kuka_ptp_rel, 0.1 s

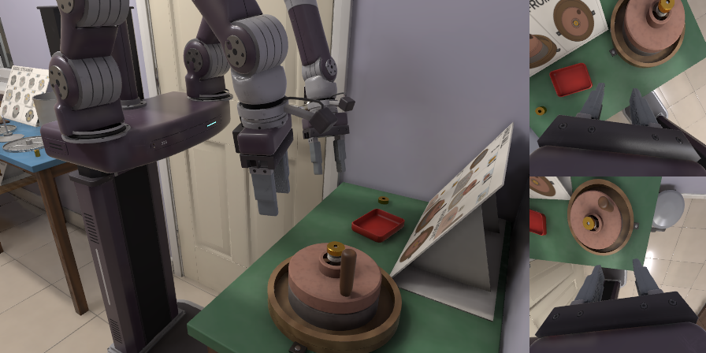R joints 6 27 10 99 12 42 156, 478 -201 258, 5 13 -99, 18 -98 -12, 52. L joints -4 29 14 117 80 15 61, 458 104 188, 27 -28 -92, -71 -70 0, 46. Torso joints 764. Base. Camera 717 -644 515, -46 79 -41, 87 49 -1

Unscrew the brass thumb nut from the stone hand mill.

R: PTP_REL {A1 -2.84, A2 4.29, A3 -0.83, A4 -4.58, A5 -2.70, A6 1.64, A7 2.57}
